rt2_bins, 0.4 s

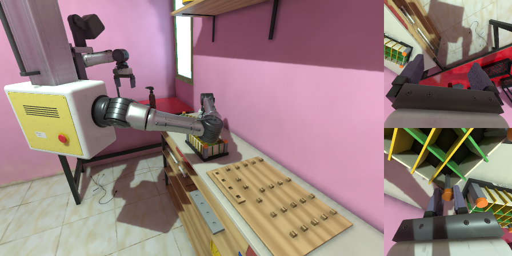R 498 -493 93, 0 0 -100, -2 100 0, 24. L 448 12 336, 0 0 -100, 0 100 0, 94. Base. Camera -544 -677 557, 88 23 -41, 25 -97 -1

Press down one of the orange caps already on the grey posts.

0 128 128 126 128 128 128 142 128 128 128 128 128 128 0 128 128 128
